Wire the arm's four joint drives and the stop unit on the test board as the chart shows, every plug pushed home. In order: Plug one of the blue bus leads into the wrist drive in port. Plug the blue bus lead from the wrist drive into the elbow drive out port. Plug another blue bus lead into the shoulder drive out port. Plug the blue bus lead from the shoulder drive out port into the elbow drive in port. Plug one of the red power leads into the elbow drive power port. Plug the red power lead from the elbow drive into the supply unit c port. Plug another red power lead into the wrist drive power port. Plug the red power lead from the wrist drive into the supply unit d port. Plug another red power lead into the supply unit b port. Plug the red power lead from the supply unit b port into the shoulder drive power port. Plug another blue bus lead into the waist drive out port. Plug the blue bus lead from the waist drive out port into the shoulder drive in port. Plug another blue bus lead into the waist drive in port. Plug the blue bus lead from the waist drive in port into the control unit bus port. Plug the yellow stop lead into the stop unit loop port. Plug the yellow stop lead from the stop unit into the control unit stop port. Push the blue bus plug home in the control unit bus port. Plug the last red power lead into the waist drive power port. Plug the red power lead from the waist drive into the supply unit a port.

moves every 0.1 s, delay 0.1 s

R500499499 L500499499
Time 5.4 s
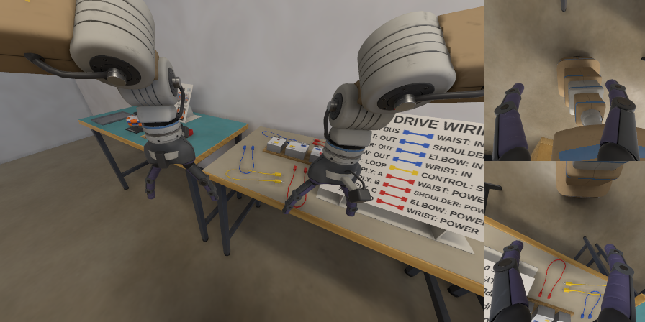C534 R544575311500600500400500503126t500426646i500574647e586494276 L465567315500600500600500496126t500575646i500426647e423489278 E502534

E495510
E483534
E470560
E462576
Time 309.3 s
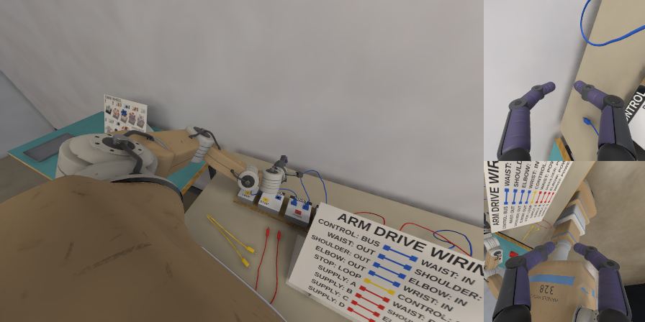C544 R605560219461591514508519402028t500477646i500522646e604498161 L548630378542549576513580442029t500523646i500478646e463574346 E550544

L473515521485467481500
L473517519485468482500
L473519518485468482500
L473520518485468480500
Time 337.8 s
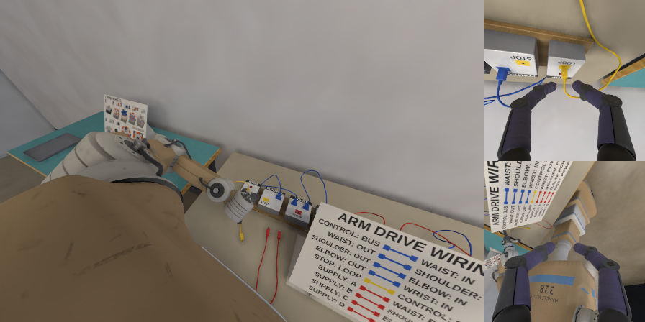C544 R605560220461591514508519402028t500477646i500522646e605498161 L504645351513571569402500518025t500521646i500480646e441580341 E550544

hold
L498496488498501498500t500501500i500499500
L498493478495502495500
L500497474490504490500
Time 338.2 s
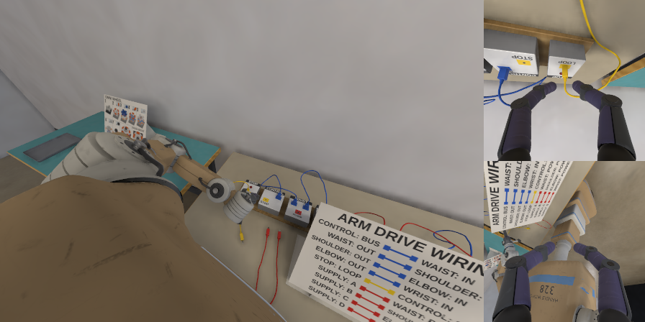C544 R605560219461591514508519402028t500477646i500522646e605498161 L504644349514572568402502518025t500521646i500480646e441580341 E550544

L502503475485507487500
L502505482486506489500
L501504489491504493500e501483509
L502505489493503496500e511482512
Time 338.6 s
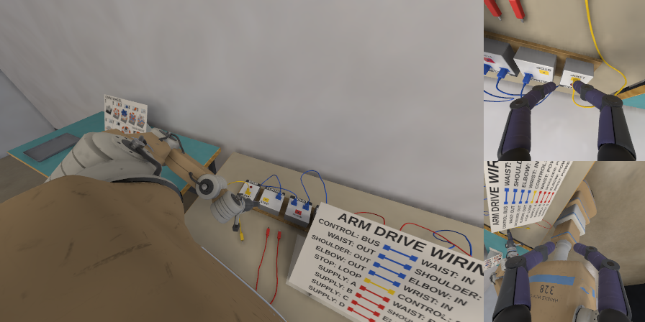C544 R605560220461591514508519402028t500477646i500522646e605498161 L506644339530579554405520523026t500522646i500479646e437574344 E550544

L503505488492503496500e520474517
L498503495494502496500e523468517
L495503497494501497500e520472513
L494503496495502497500e515480508
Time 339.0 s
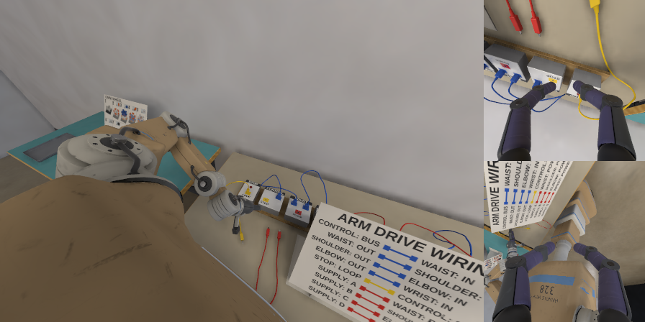C544 R605561220461591514508519402028t500477646i500522646e605498161 L508646335537581545407528525026t500522646i500479646e445564351 E550544

L497505493492503496500e501488504
L499508490487505493500e480495499
L502511485482508493500e474496497
L505513482479510495500e480496497
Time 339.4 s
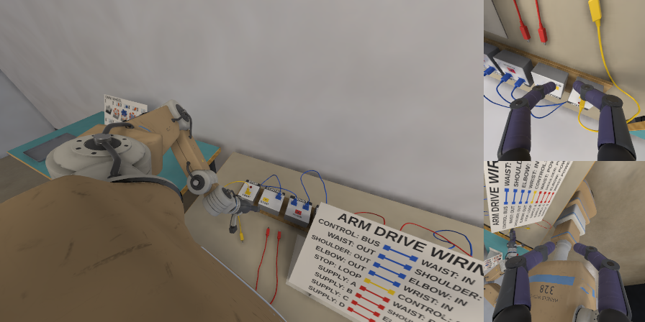C544 R605560219461591514508519402028t500477646i500522646e605498161 L507649332544584532411538524027t500522646i500479646e445558353 E550544

L503515481477509500500e489498498
L497517482475506504500e496500499
L487514485472502509500e499496501
L475506491471497514500
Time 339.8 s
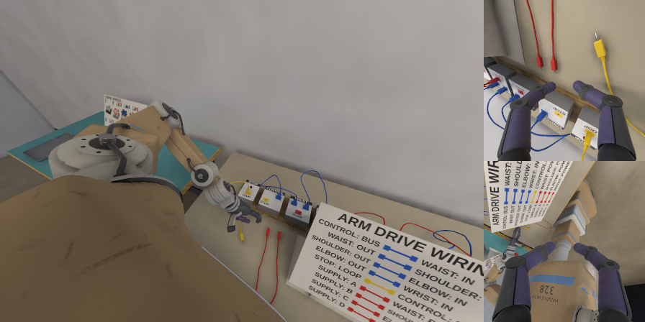C544 R605561220461591514508519402028t500477646i500522646e605498161 L509656324548587498415548520027t500522646i500479646e440558352 E550544

L473500497471493518500
L480497502473492522500
L490497504476493523500
L496500503479493522500
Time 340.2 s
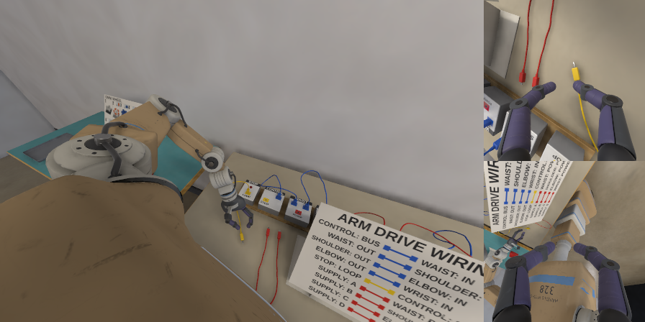C544 R605561219462591514508519402028t500477646i500522646e605498161 L500658321532589467406534499027t500522646i500479646e442554353 E550544

L499505499484494518500
L501510496490495512500
L500510496495497507500
L499505497
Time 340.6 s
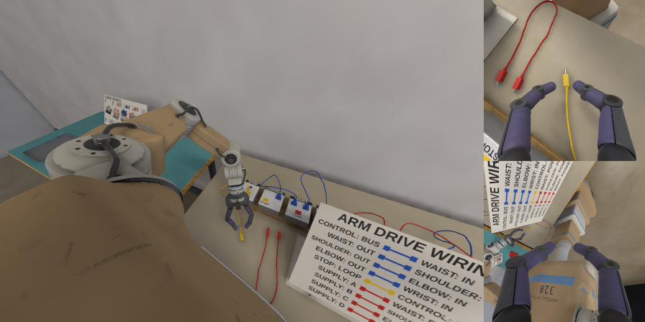C544 R605561219461591514508519402028t500477646i500522646e605498160 L498659321512583445401504484027t500522646i500479646e454558353 E550544

hold
hold
L500499500
L500503499
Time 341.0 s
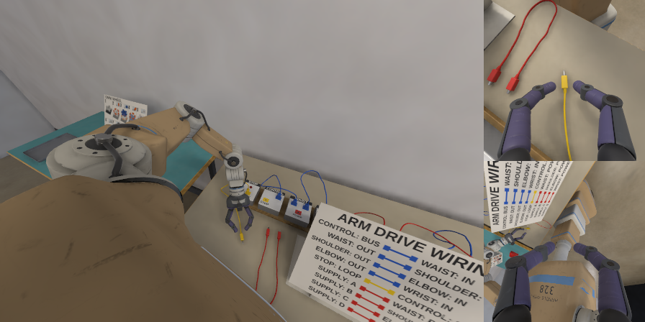C544 R605561219461591514508519402028t500477646i500522646e605498161 L498661320510582443402500482027t500522646i500479646e456559353 E550544

L500510497
L500515495500499500500
L500516494
L500514495501499499500
